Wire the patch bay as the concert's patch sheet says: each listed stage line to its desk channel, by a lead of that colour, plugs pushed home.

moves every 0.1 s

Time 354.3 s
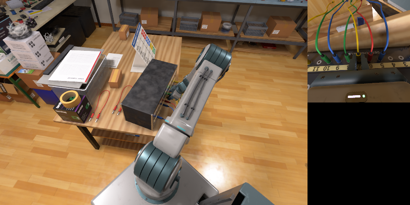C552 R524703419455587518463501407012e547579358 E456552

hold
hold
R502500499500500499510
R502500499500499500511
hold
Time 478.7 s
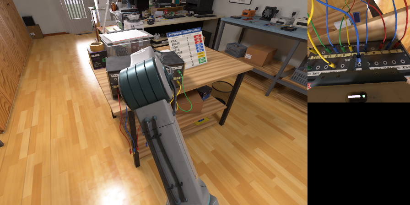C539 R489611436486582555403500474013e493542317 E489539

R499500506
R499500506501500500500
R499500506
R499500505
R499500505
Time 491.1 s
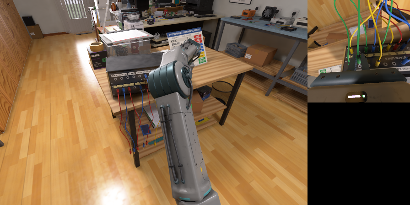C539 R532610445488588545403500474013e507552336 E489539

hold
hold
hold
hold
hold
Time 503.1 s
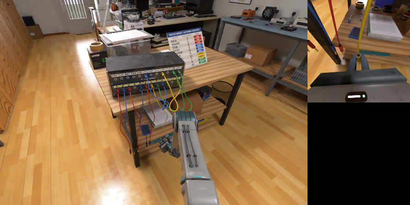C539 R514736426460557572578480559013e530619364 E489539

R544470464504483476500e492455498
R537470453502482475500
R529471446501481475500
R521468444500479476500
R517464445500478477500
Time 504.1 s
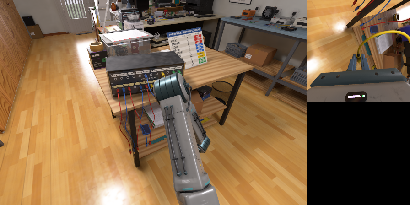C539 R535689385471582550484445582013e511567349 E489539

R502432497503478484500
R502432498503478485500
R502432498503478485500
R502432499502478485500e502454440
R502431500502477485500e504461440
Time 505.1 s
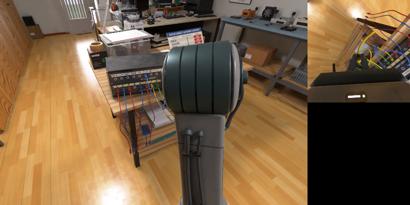C539 R535619392479588542411464530013e513526297 E489539

R490449546511482490500e495502506
R488459554511483489500e489509520
R486469559511483488500e485515532
R484485564509482487500e483523543
R485499565506482486500e484529550
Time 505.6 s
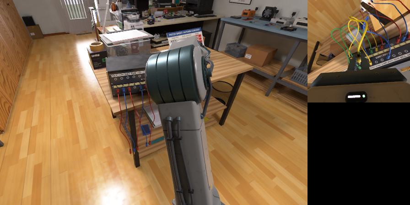C539 R529603422483585550402483494013e507532310 E489539

R486511561504484486500e487533551
R487517553502486488500e491534546
R490516538501490492500
R494511525501494495500
R497504511501497498500
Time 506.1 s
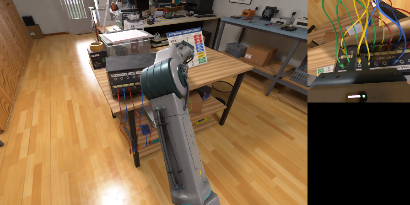C539 R523610443487586549403500475013e503548330 E489539

hold
hold
R500500500
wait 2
R500500501
R499501503501500500500
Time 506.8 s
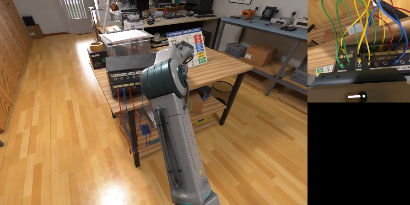C539 R524610443487586549403500475013e503548331 E489539

R499502505
R499502506501500500500
R499501506501499500500
R499501506502499500500
R499500506
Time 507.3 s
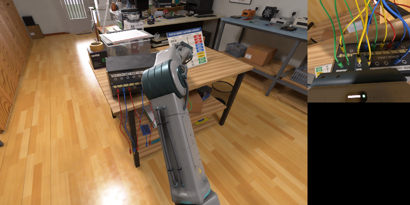C539 R523611446487585551404500474013e504550333 E489539

R499500506
R499500506
R499500506
R498500506
R498500505
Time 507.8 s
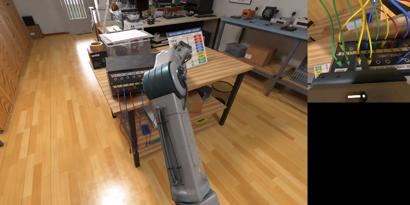C539 R522611449487585551404501474013e504552335 E489539

R498500505
R498500507
R498500508
R498500508
R498500507
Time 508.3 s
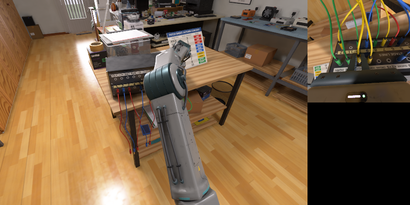C539 R522611452487585550404500474013e504554338 E489539

R497500509
R497501510
R496501512
R496501512
R496501512
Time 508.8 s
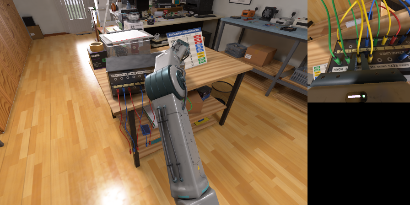C539 R521611454487586549404501474013e505557340 E489539

R496501511
hold
R497501509
R497501509503500501500
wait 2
R498500505503500500510
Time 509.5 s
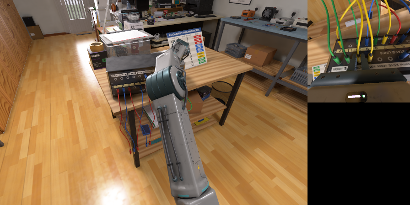C539 R521611455487586549404500474013e506558341 E489539

R500500502
R501501497
R502498496
R502493494
R504487486500501501500
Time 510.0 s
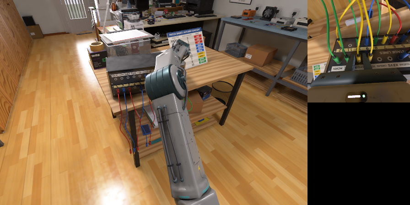C539 R521610454487585551404501474023e505555338 E489539

R507478470500503503500e497474474
R510474455500505506503e498464461
R513478442499508511500e504458450
R515488435498511515500e512458445
R513501432496513517500e517463445
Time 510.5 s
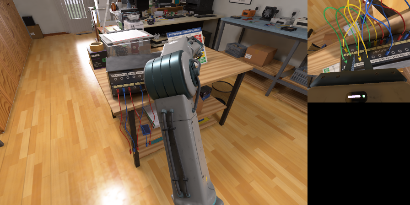C539 R526600430480582553402486485026e507537317 E489539

R510511432493513518500e520470449
R506526435490512517500e519479460
R503538440489511516500e516487471
R499549448488512514500
R496556455487512514500
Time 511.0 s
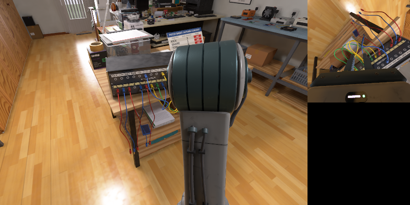C539 R529612400468582548409459508026e516526298 E489539

R494562465487514514500
R493566474487517515500
R490567485489519515500e486522545
R489568493490521516500e485530554
R489569498490521516500e488537559
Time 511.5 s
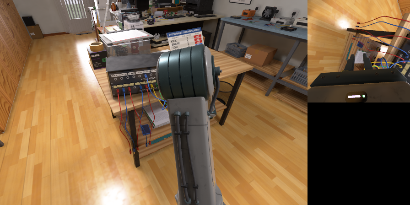C539 R524649385458580542434441547026e511535316 E489539

R490569499490521516500e493544559
R489569499489521517500e497550557
R488569499489521517500e501555554
R488569500489521517500e505559550
R488568501489521518500e509562545
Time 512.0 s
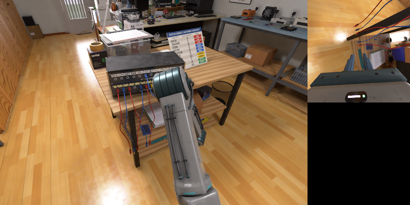C539 R518686385451575544478440577026e510562345 E489539

R486567507488522519500
R484565513487524520500
R481562522488526521500
R480558531488528522500
R478553540489530523500
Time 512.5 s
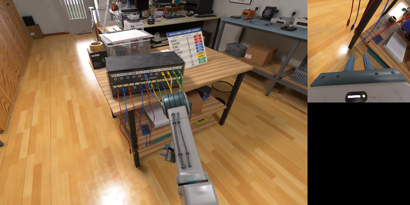C539 R510720393446566552535461585026e519595361 E489539

R477548545490531524500
R477542546491529524500
R479536544493526522500
R484526534496520516500
R490516522498512510500
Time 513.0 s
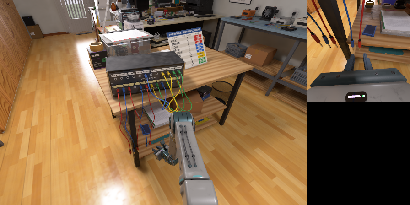C539 R500740413451555568578494562026e527621364 E489539

R495506512499506505500
hold
hold
hold
R497501507500499500505
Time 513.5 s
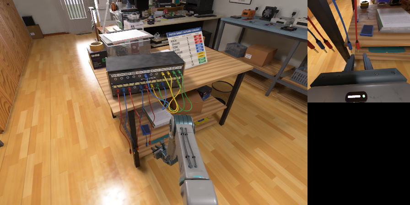C539 R498743417453553571583500555026e527624364 E489539

R493503515
R489503520500500500500
R486501521
R486499520
R489500516
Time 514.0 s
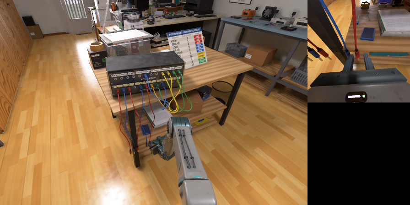C539 R493744426453553570583500556031e525627364 E489539

R492500511
R495500506500500500469
R498499503
hold
hold
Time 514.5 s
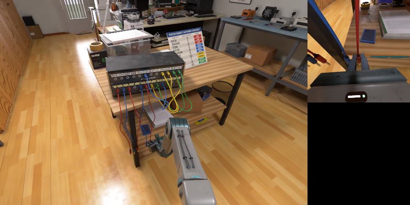C539 R490744430453553570583500556012e523628364 E489539

R501499500
R508496499501499498500
R517492497502497495500e502487501
R532484492504493490500e504477502
R543477484505488485500
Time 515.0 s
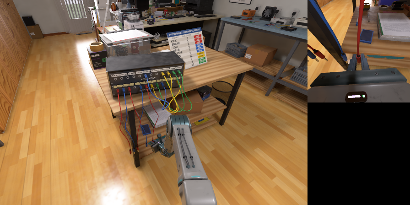C539 R497741429454555570580492560012e524623364 E489539

R547471472506482481500
R544470461506477478500
R536471449505473478500
R527472442504470478500
R520469439504468479500
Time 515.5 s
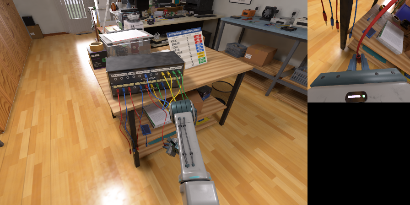C539 R518725406450567555540461583012e525601363 E489539

R516464441504467479500e479457489
R513455449506468480500e475450484
R510446459507470481500e476445478
R507439473507473483500e478440471
R504434484508476485500e481438464
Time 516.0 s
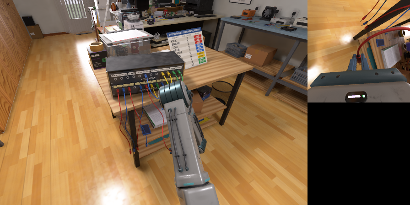C539 R524700383452580536477448582012e514574353 E489539

R502431492508478487500e485438458
R501430496507479488500e489440452
R501430498507480488500e492444447
R501430498507480489500e496449443
R501430498507480489500e501454441
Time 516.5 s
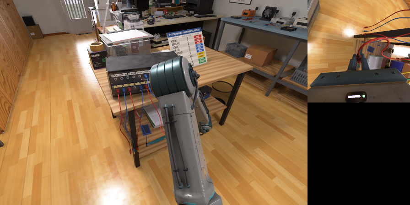C539 R525664380457585530438448559012e508544328 E489539

R500430500507480489500e505460440
R498430502507481490500e509466442
R496430505508483491500e513472445
R492430510509485493500e516478449
R487431514510487494500e518484455
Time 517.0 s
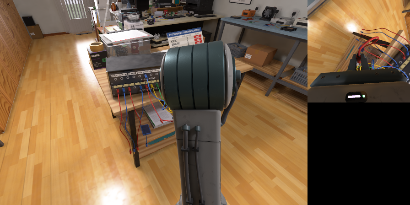C539 R523627382463588530415455528012e514527298 E489539

R483434518511490495500
R480435522513492496500
R476438526514494496500
R471443530514494495500
R462457534513494492500
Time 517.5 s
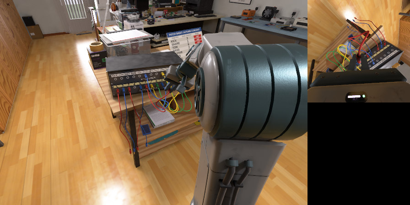C539 R512594394466583544409460505012e521522284 E489539

R454473538511493489500
R448494539509492487500
R446511539506492487500e450516531
R449525538504491487500e448522536
R453533538503491487500
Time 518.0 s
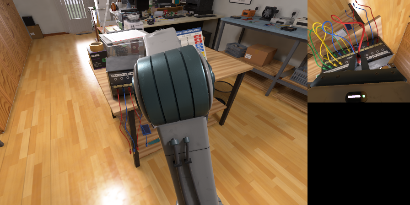C539 R486592414478583550403482487012e501529297 E489539

R463539536502492487500
R471541532501492489500
R482534523501494492500
R492522514501496495500
R498510506
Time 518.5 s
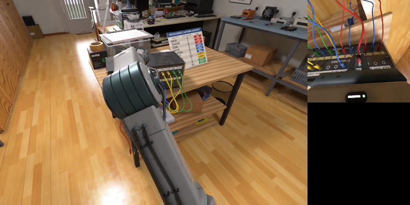C539 R473610429487586550403500475012e486542312 E489539

hold
hold
hold
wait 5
R500501501
R500501503
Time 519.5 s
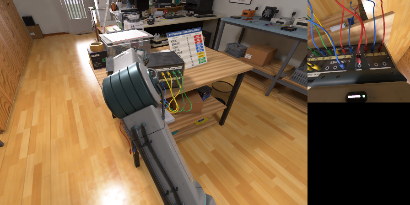C539 R473611429487586550403500474012e486543313 E489539

R500501505
R499501506
R499502506
R499502506501499500500
R499501506
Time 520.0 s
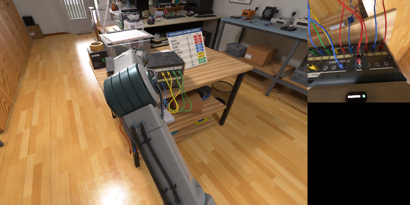C539 R472612432487585550404500474012e485545316 E489539

R500501505
R499501505
R499500506
R498500506
R498500505
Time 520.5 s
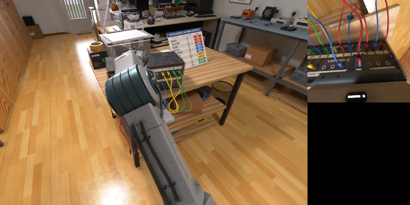C539 R472612435486585551404500473012e485547318 E489539

R498500505
R499499506
R498499506
R498499506
R498499506
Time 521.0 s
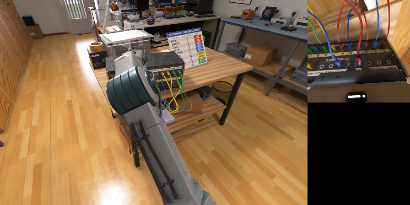C539 R471612438487585550404500474012e485549321 E489539

R498499506
R498499507
R498499506
R498499506
R497499508
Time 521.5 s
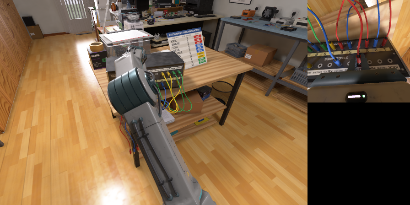C539 R471612440487586550404500474012e484551324 E489539

R497499509
R497499510
R497499509
R497499508
hold
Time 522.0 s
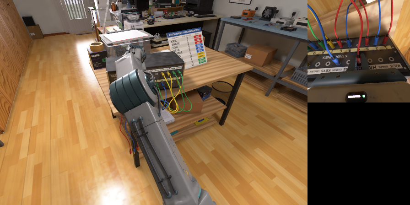C539 R470612443487586549404500474012e484553326 E489539

hold
R499500503501500501510
R500500501501500501511
hold
R501499498
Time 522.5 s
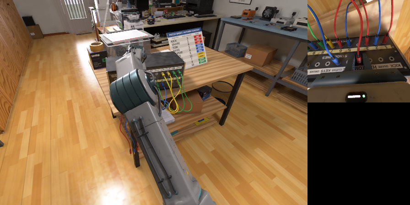C539 R470612443486586550403500474023e485553326 E489539

R502494494e498495492
R504487486
R508478470500501503500
R513473455500503506503
R517477442499504511500
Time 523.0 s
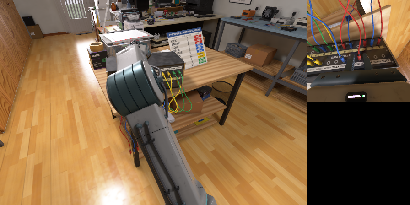C539 R474603428482584551403494476026e488542314 E489539

R517487436497505515500
R518499433494505517500e544465448
R519509433492504517500e546473455
R519525437489502515500
R519538442486501513500
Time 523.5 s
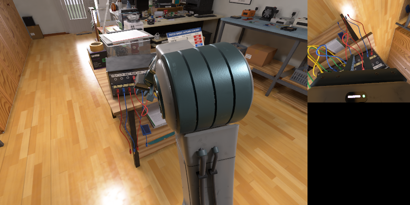C539 R483607394461582543408464486026e510525289 E489539

R517550450484502511500
R516556459484504510500
R514562470484509511500
R511567479484514511500
R508570490485520512500e470523550
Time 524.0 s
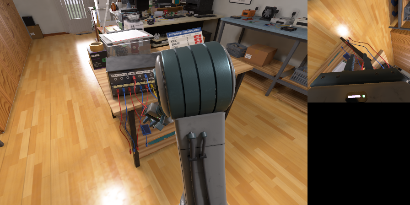C539 R490639377449582527418445513026e510527297 E489539

R506570498485523513500
R504570503485525513500
R505570504485526513500
R504570504485526513500
R504570504485526514500e491559560
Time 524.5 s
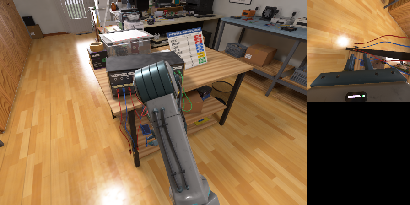C539 R492676378443577530450439561026e498549329 E489539

R504569505485525514500e497564556
R503569507485526515500
R502568513484528517500
R500566520484529518500
R498561529485531519500
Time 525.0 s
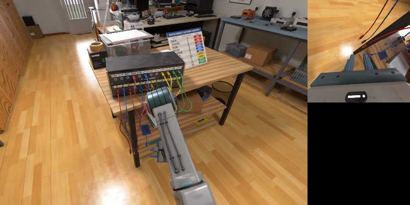C539 R494712385439569539506454589026e503584355 E489539

R496555537485532520500
R495548544486533521500
R494543549488533521500
R493539549490531520500
R494534546491528519500
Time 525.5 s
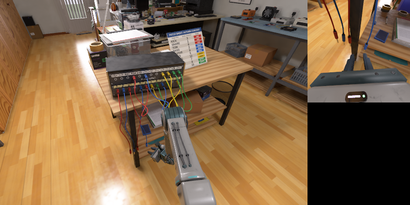C539 R491735405443558558562484577026e518613364 E489539

R495524536494521515500e511536501
R497514524497514510500e503522499
R498506512499507505500e500510499
Re502504500
hold
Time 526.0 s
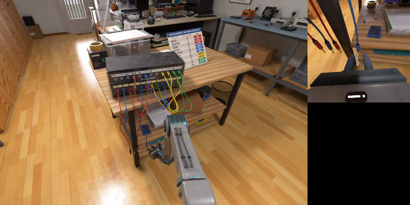C539 R490743416448553567579500561026e521624364 E489539

hold
hold
hold
R499499500
R498499501
hold
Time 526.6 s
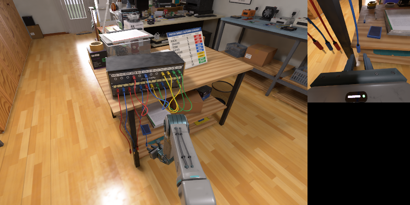C539 R490742416448553567579500561026e521623364 E489539

hold
hold
R497503503500500500513
R493506508
R489505512
R488502514
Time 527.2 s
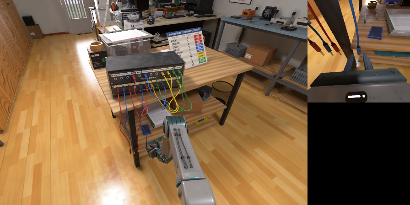C539 R487744419448553567579500561026e520626364 E489539

R489499514
R491499512
R494500508
R496500505500500500461
hold
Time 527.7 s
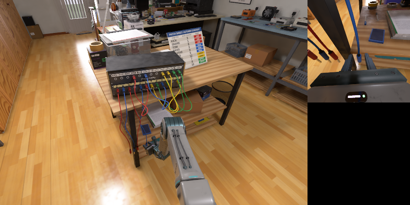C539 R483744425448553567579500561021e518627363 E489539

hold
hold
R502499500
R508496499501499497500
R517492497503497494500
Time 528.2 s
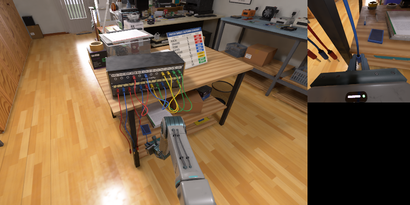C539 R485743425449554567578497562013e518626363 E489539

R531484491505492489500
R544477484507487484500
R548471473509481479500
R545470461509476477500e494460498
R536471449508472476500
